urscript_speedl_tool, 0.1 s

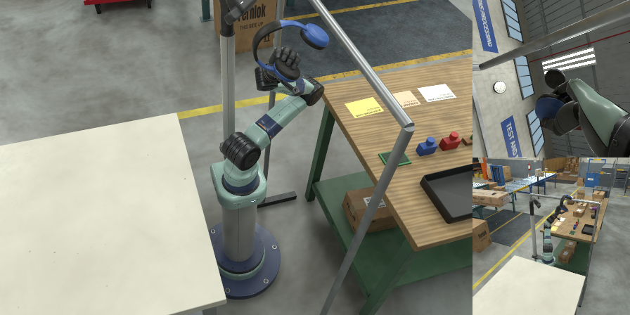R 145 747 936, -13 -37 -92, 51 -82 26, 28, tips 14 21 124, 22 64 125, 4 65 125, -13 67 121, -28 62 109. Camera 2244, 0 77 64, 100 0 0

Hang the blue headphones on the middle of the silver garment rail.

speedl(in_tool([0.000, 0.146, -0.031, -0.44, 0.22, -0.12]), a=5)
rq_move(220)
set_thumb([0.000, 0.000, 0.000])
set_index([0.000, 0.000, 0.000])
set_middle([0.000, 0.000, 0.000])
set_ring([0.000, 0.000, 0.000])
set_little([0.000, 0.000, 0.000])
